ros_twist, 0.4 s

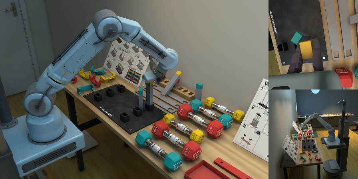R 584 -90 167, -1 59 -80, 100 0 -1, 19. Base. Camera -183 -962 745, 53 70 -47, 79 -61 -2

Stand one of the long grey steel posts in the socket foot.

twist: {linear: {x: 0.003, y: 0.000, z: 0.000}, angular: {x: 0.00, y: 0.00, z: 0.00}}
gripper: {position: 0.034}
cmd_vel: {linear: {x: 0.000, y: 0.000}, angular: {z: 0.000}}
